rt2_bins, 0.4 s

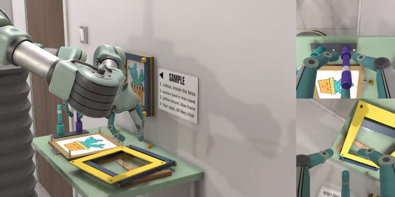R 444 -269 156, 31 0 -95, 0 100 0, 58, tips 0 -37 146, 32 19 147, -32 19 147. L 478 292 83, 0 0 -100, 86 50 0, 33, tips 0 25 146, 22 -12 146, -21 -12 146. Base. Camera -121 -1350 545, 48 85 -23, 87 -50 -1

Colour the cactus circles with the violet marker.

0 128 128 128 128 128 128 151 128 128 128 128 128 128 128 128 128 128 128 125 128 128 128 195 128 128 128 128 128 128 128 128 128 128 128 128
